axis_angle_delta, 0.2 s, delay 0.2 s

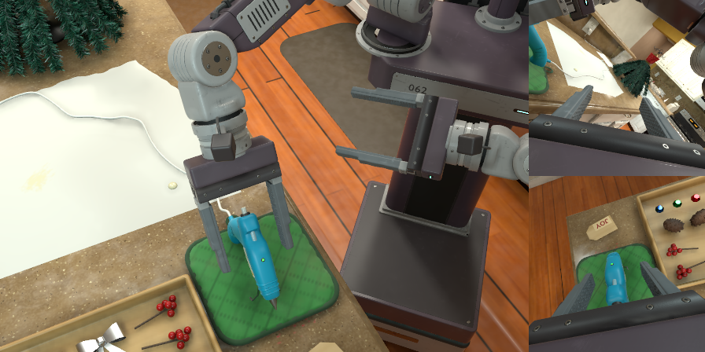R 631 -265 91, 37 38 -85, 68 -73 -3, 80. L 395 -195 138, -4 -99 -10, -84 -2 54, 82. Camera 1012 -108 724, -61 -23 -76, -34 94 -1

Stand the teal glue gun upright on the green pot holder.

right position: -3.1 -3.1 6.9; rotation: -0.68 0.61 0.40 0.1
left position: 0.0 0.0 0.0
